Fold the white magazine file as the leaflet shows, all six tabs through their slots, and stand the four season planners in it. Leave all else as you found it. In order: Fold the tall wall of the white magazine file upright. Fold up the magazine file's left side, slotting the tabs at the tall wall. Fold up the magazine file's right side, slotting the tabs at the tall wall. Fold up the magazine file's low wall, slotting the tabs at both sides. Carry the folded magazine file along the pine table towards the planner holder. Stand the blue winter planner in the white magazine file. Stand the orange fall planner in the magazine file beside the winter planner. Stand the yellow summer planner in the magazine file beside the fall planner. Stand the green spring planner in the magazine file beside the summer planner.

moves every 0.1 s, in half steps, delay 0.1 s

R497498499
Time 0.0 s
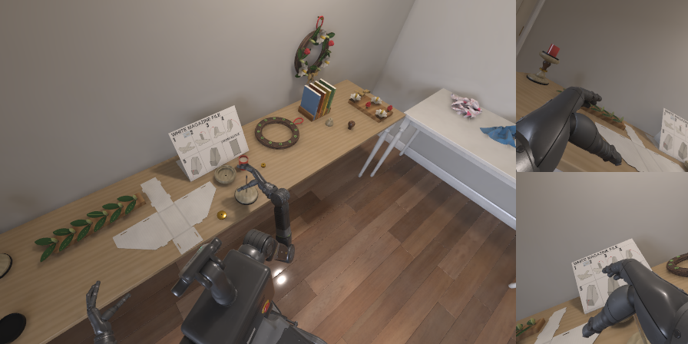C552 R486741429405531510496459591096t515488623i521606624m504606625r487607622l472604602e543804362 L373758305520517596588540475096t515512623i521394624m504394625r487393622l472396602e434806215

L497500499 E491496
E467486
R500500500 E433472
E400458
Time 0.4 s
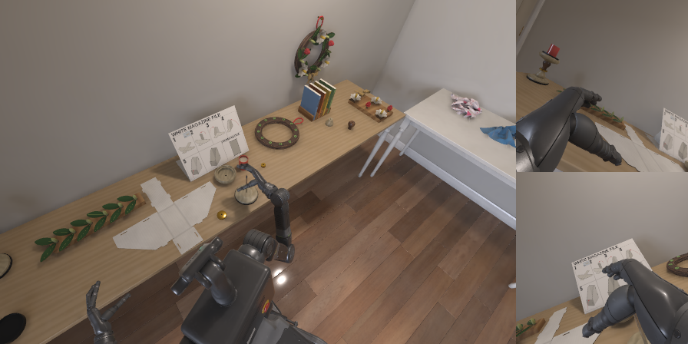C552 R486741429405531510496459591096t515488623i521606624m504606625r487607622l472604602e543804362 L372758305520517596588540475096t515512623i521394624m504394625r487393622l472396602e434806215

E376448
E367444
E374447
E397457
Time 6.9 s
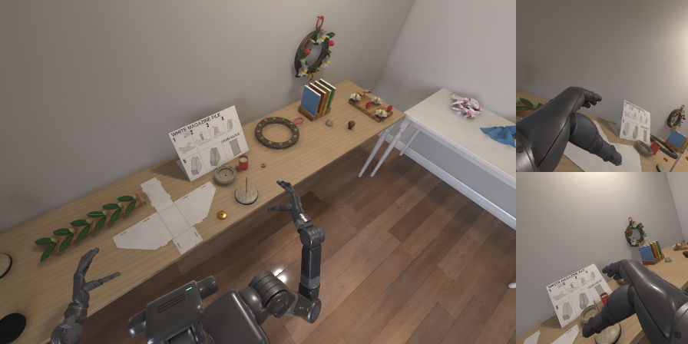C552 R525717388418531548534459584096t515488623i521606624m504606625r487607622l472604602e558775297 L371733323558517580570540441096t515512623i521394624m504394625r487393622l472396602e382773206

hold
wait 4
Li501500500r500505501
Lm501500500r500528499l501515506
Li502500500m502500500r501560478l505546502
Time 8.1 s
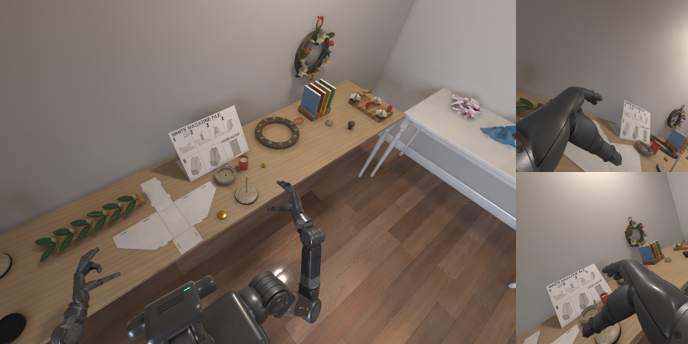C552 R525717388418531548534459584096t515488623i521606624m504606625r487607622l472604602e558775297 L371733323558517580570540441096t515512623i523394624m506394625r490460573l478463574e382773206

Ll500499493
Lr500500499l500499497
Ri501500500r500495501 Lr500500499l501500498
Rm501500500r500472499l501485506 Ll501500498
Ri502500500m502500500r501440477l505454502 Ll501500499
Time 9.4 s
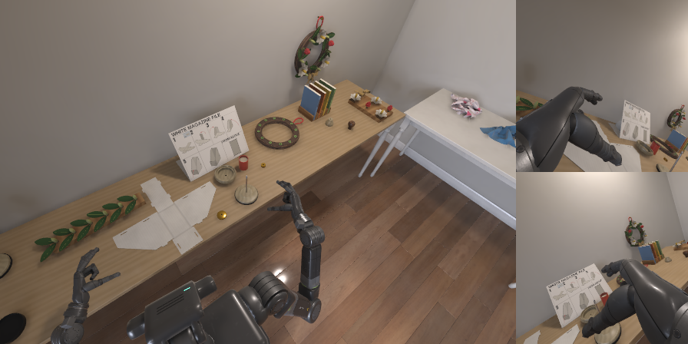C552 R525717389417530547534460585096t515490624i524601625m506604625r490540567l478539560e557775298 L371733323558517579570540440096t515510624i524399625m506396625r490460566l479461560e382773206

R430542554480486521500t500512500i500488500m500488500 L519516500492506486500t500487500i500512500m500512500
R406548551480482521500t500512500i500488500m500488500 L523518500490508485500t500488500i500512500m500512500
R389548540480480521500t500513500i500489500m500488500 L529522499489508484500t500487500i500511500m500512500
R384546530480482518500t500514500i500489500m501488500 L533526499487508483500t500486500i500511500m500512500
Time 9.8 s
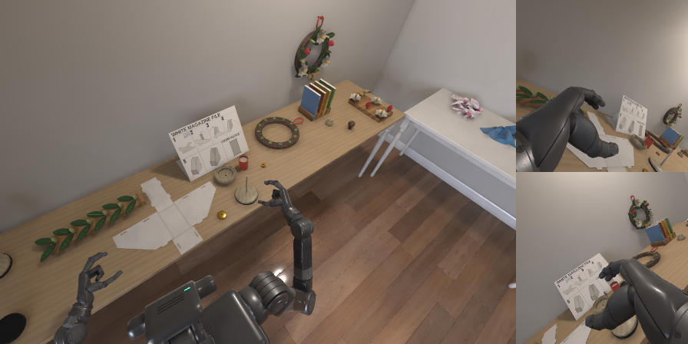C552 R512725398410524537531475592071t515503624i524587626m506591625r490540566l478539559e553777304 L375736323563516576570531436070t515496624i524413626m506409625r490460566l479461560e383773204

R381542519480482518500t500512500i500488500m501488500 L536528498486508480500t500488500i500512500m500512500
R383538511480484514500t500510500i500495500m500488500 L538530499486508480500t500490500i500505500m501512500
R388536507482486510500t500503500i500495500m500495500e438518526 L539530498485510479500t500498500i500505500m501505500
R392534509482488506500t500502500m500496500e437514527 L537528497485508479500t500498500m500504500
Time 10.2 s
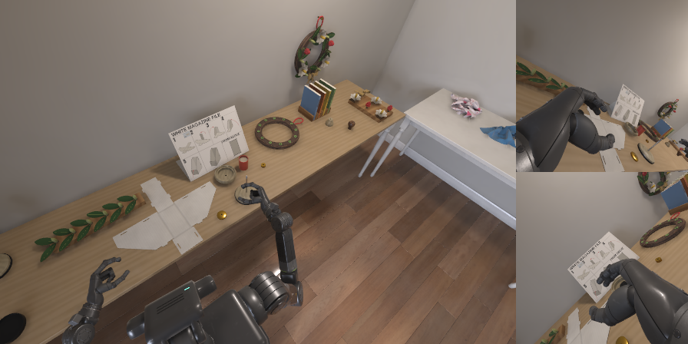C552 R485734402403516520520493598040t515519624i524574626m506574625r490540566l478539559e540781311 L383743322569514571569513429040t515481624i524427626m506426625r490460566l479461560e386774202

R393536515485488502500t500503500m500498500e439508531 L539528498484508476500t500497500
R394536520485488498500t500505499i500497499m500496499r500500499 L538530499482508475500t500495499i500503499m500504499l500500499
R396538526486490492500t500501500i500499500m500499500 L538530499482508475500t500499500i500501500m500501500l500500499
R395538530488492488500t500501500 L539530498481506477500t500499500l501500500
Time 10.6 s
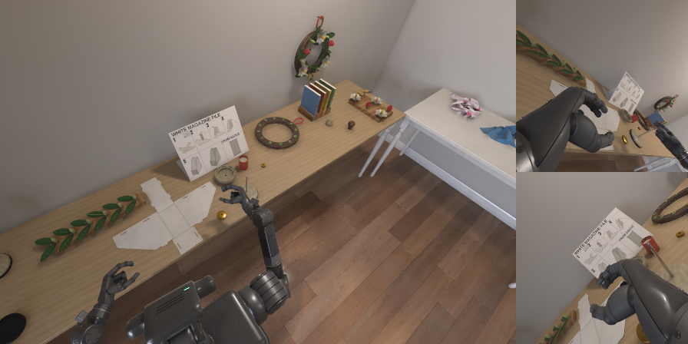C552 R464742405402516510511504599033t515522624i524570625m506571625r490540566l478539559e528782319 L392749321575509565566493425033t515478624i524430625m506429625r490460566l479461559e389775201

R395540530492492486500i500501500 L539528498481504477500i500499500l500500501
R394540529493492484500 L539530498479504476500
R395538527497494482500 L538532499479504473500
R395538527500496481500r500500501 L536534498479504473500
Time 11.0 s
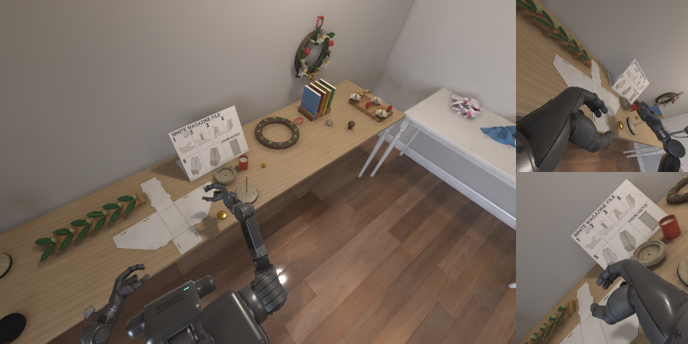C552 R442751411404527503506509599034t515522624i524571625m506571625r490540566l478539559e515780328 L400755320579505562560471426034t515478624i524429625m506429625r490460566l478461560e393776201

R394538529500496481500e438478540 L533536499476502474500l501500500
R394538529501496479500e449470546 L531538500476500474500
R396538528502498480500e451466545 L529540501476498474500
R400544526502502480500e453464544 L528542500475498476500
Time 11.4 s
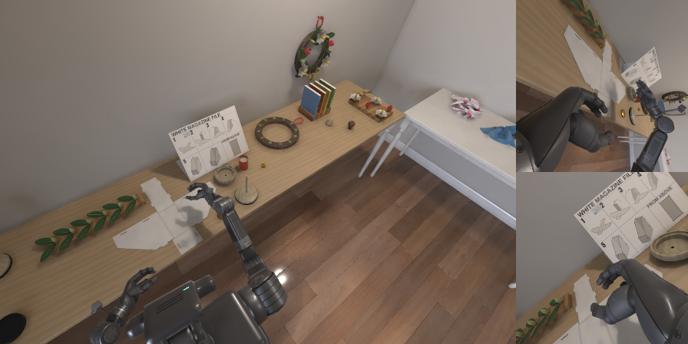C552 R420759417408540500503508600034t515522624i524571625m506571625r490540566l478539559e504774337 L407762320579499561552449432034t515478624i524429625m506429625r490460566l479461560e397778201

R402554523501502479500e455460543 L525544501473498475500
R413564520500504477500e463458546 L522544502473496475500
R431572514503504476500e468462537 L519546504472494476500
R453572509506502475500e475470527 L519546504473492479500
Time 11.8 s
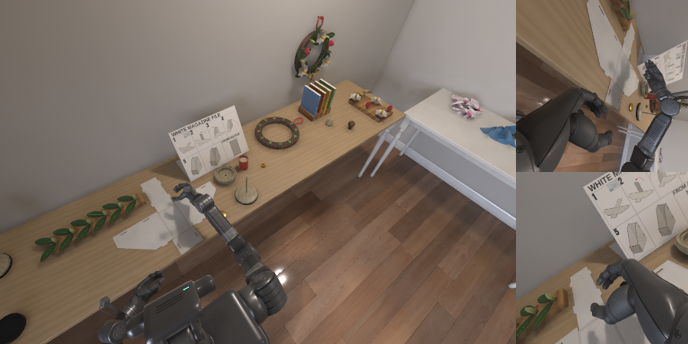C552 R401771422415553501506507600034t515522624i524571625m506571625r490540566l478539559e496766346 L411771321577497563543429444034t515478624i524429625m506429625r490460566l479461560e401780203

R470558503509500477500e477480512 L519546504473492479500
R486538501508500484500e482492503 L515538502478492482500
R494518499505500491500 L509520501487496490500
L503506499495498497500
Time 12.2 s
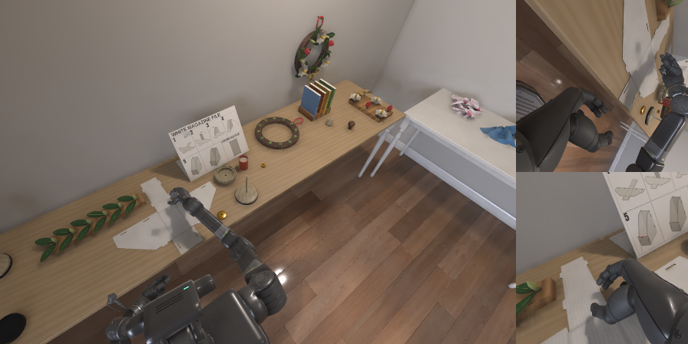C552 R396783423423564504506501600034t515522624i524571625m506571625r490540566l478539559e492764347 L414780322573498568534415460034t515478624i524429625m506429625r490460566l479461560e405782205

L500498500
hold
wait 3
R501496498 L501496498
hold
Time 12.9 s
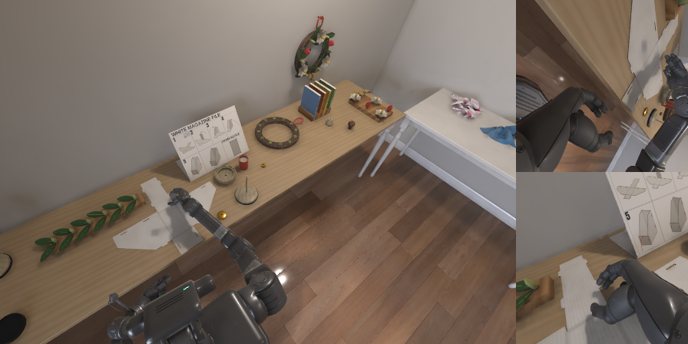C552 R396783423424565505506500600034t515522624i524571625m506571625r490540566l478539559e492764347 L414780322573498568534415461034t515478624i524429625m506429625r490460566l479461560e405782205

hold
hold
R500514500 L509516505492496490500
R497528501 L517532510481494481500
R497532501 L526540516476492478500
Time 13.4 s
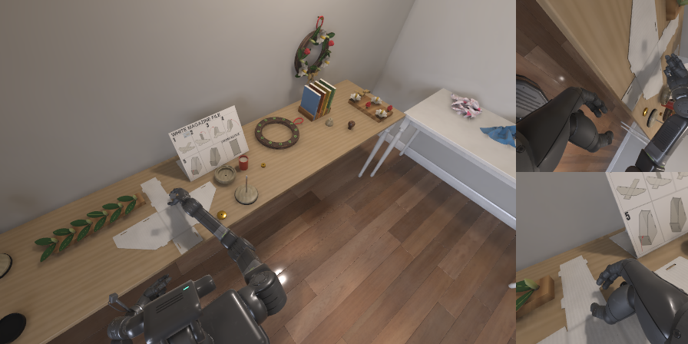C552 R396784423424564505506500600034t515522624i524571625m506571625r490540566l478539559e492764347 L415781322573498569533413463034t515478624i524429625m506429625r490460566l479461560e405782205

R500522500 L528536519477492479500
R504512493 L532528524480492479500
R508506484 L532522529482492480500
R515504472 L532516529484492481500e514508534
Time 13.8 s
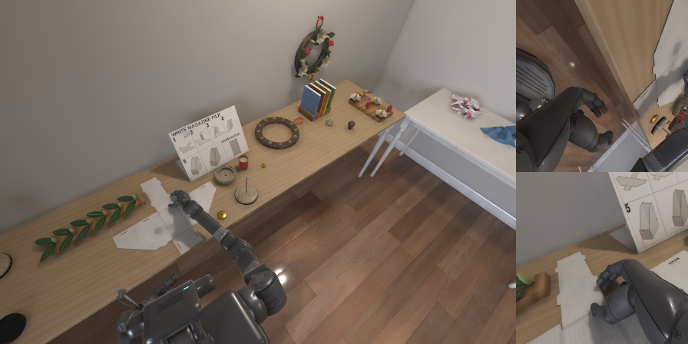C552 R395788422423564505506500600034t515522624i524571625m507572625r490540566l478539559e492765345 L421789327568498574518404480034t515478624i524429625m506429625r490460566l479461560e412785213

R518504462e533520487 L529512529484492483500e499504529
R521504454e539522486 L527506525486492485500e495502527
R522504452m499497499 L523502523487492487500e494502525
R522504452 L519502519488494488500e494502522
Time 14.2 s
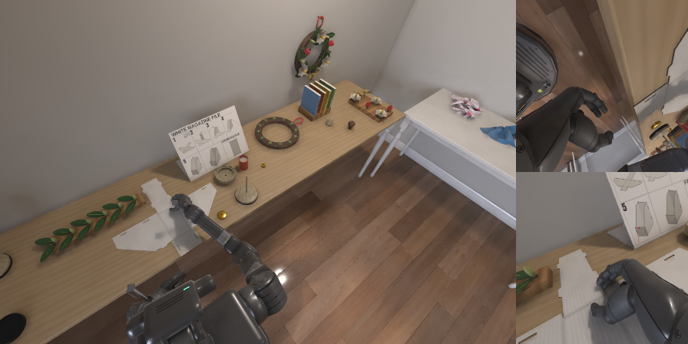C552 R399788415424564505507499600035t515522624i524571625m507573626r490540566l478539559e499770342 L427792333563498578507401491034t515478624i524429625m506429625r490460566l479461560e412786218

R521504454m498497499 L516500517490494489500e493500519
R516504465m498497500 L513500513491494492500e492500514
R512502477 L511498509491494495500e491500511
R504492489m499497500
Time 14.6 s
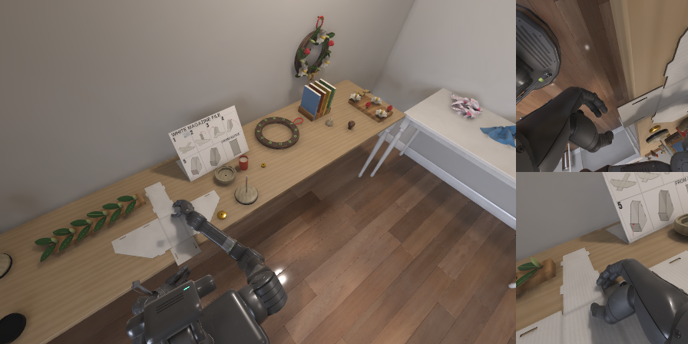C552 R402788408423564505507499600034t515522624i524571625m506572625r490540566l478539559e503773339 L429792336560499580502400498034t515478624i524429625m506429625r490460566l479461560e411786221

R501478498496498500500
R507444504485494502500
R516416505471488506500m501501500 L500498500
R516400505463482508500
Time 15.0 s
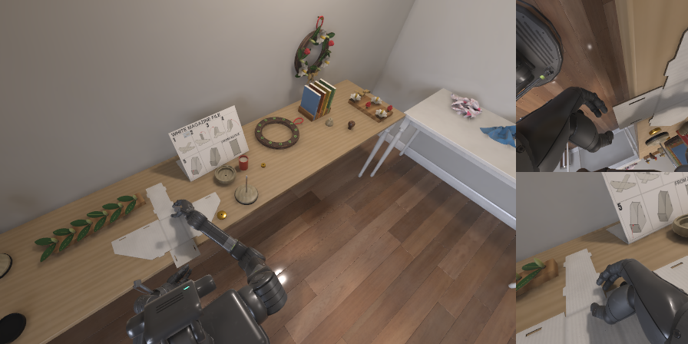C552 R403781407423564499504506600033t515522624i524571625m505569625r490540566l478539559e505770343 L430792336559501581500400500034t515478624i524429625m506429625r490460566l479461560e410786222

R510400503457480509500m501502500
R501404505454478510500
R493414508454478510500
R488420509454478510500
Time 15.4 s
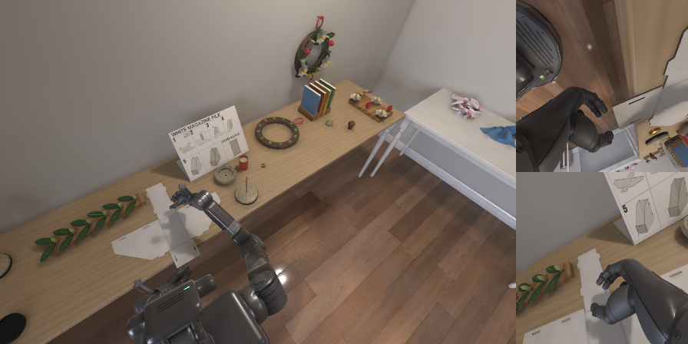C552 R405764407421555474491532594034t515522624i524571625m506571625r490540566l478539559e503762352 L430792337559501581501400500034t515478624i524429625m506429625r490460566l479461560e410786222

R483424509454478510500
R482426510454478510500
R480428509457480509500
R482436506460482508500
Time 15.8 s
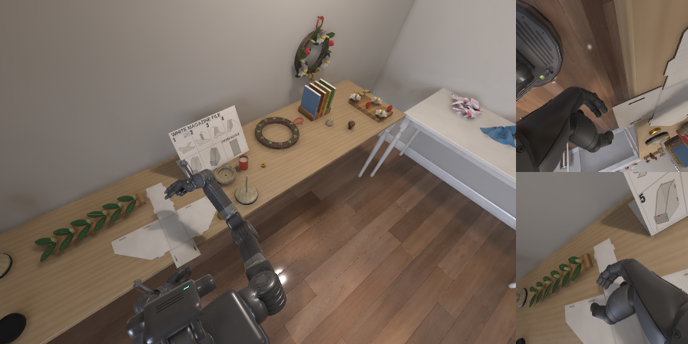C552 R402746408424534444472562574034t515522624i524571625m506572625r490540566l478539559e491744362 L430792337559501581500400500034t515478624i524429625m506429625r490460566l479461560e410786222

R485442505465484507500
R489456503474488505500
R493468500482492503500
R497484498
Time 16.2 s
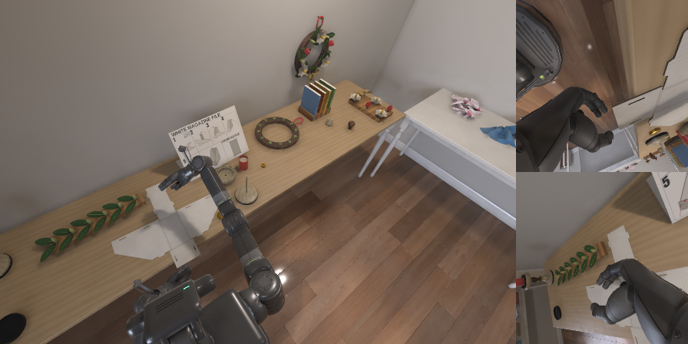C552 R399735409430516431462575555034t515522624i524571625m506572625r490540566l478539559e484730365 L430792337559501581500400500034t515478624i524429625m506429625r490460566l479461560e410786222

hold
R501500498500500500500
hold
R501498498
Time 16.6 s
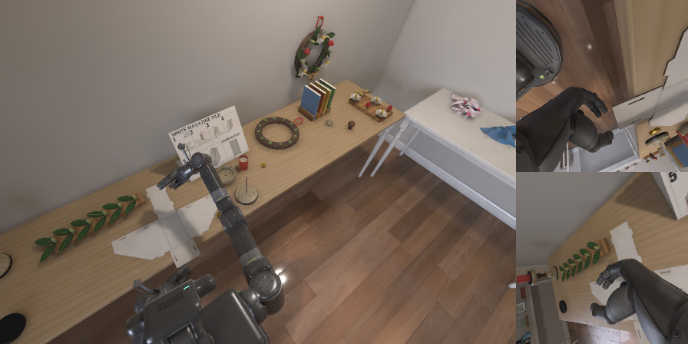C552 R399734409431514429461576553034t515522624i524571625m506572625r490540566l478539559e483729365 L430792337559501581500400500034t515478624i524429625m506429625r490460566l479461560e410786222

Rt500501500 L489500498501504498500t500495500i500504500m500505500
Rt500508499i500497500m500496499r500500499 L472500500501510498500
Rt500502500i500499500m500498500 L467500513500512500500i500504500m500505500
Rt500506499i500497500m500497500 L479498531500510500500t500496500i500504500m500505500
